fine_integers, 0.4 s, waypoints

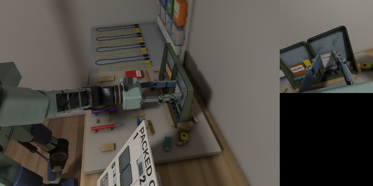R 679 -53 133, 99 4 -10, 3 -99 -10, 49. Base. Camera 502 -567 618, 8 73 -68, 99 -15 -4
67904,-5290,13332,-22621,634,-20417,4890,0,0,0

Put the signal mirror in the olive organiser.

67818,-5130,12490,-22638,624,-20419,4366,-7,-17,0
